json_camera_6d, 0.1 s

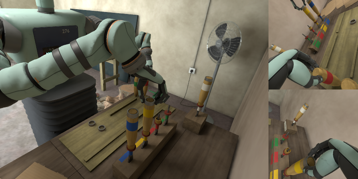R 47 31 450, -5 87 49, 100 3 3, 24, tips 13 20 104, 21 56 105, 4 57 104. L 67 -75 838, -5 88 48, -35 -46 81, 18, tips 13 -23 104, 20 -52 106, 5 -55 105. Base. Camera 491, 5 -87 -48
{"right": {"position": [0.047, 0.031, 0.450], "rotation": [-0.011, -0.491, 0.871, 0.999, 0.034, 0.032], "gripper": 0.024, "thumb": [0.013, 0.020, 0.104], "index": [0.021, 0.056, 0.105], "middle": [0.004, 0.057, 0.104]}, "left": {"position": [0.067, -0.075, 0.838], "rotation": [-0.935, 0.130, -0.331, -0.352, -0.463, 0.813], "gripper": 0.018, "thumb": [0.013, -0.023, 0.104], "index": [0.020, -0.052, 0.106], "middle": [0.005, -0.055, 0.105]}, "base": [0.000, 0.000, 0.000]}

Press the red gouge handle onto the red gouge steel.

{"right": {"position": [0.048, 0.025, 0.446], "rotation": [-0.011, -0.491, 0.871, 0.999, 0.036, 0.033], "gripper": 0.026, "thumb": [0.013, 0.019, 0.104], "index": [0.021, 0.057, 0.105], "middle": [0.004, 0.058, 0.103]}, "left": {"position": [0.071, -0.105, 0.797], "rotation": [-0.935, 0.130, -0.330, -0.351, -0.463, 0.814], "gripper": 0.003, "thumb": [0.015, -0.040, 0.100], "index": [0.018, -0.044, 0.103], "middle": [0.005, -0.046, 0.102]}, "base": [0.000, 0.000, 0.000]}
